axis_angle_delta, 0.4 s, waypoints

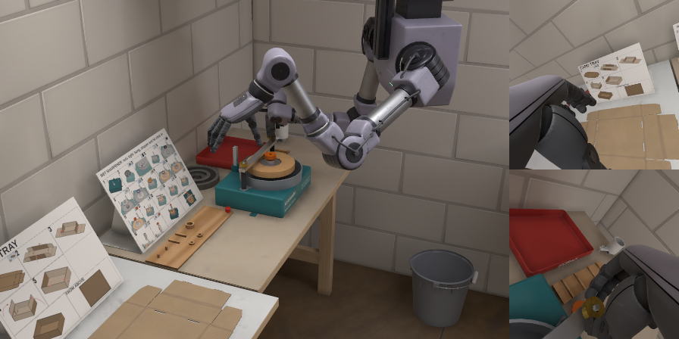R 389 -420 184, 1 0 -100, -8 -100 0, 20, tips 7 28 123, 22 61 124, 5 65 125, -12 42 56, -28 40 51. L 594 425 528, 0 0 -100, -100 0 0, 96, tips 15 12 123, 26 -105 124, 5 -106 125, -16 -106 122, -40 -102 103. Base. Camera 725 1995 1202, -10 -90 -43, -99 12 -1

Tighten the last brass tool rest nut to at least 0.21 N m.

right position: -0.3 -0.1 0.0; rotation: 0.01 0.07 -1.00 7.5; gripper: 0.0; thumb: 1.6 3.4 -1.4; index: -0.1 -1.6 -0.5; middle: 0.0 -1.9 -0.8; ring: 0.0 0.1 0.0; little: 0.0 0.0 0.0
left position: -0.1 0.0 -0.1; rotation: -0.43 0.90 -0.05 0.1; thumb: 0.0 0.0 0.0
base: 0.0 0.0 0.0
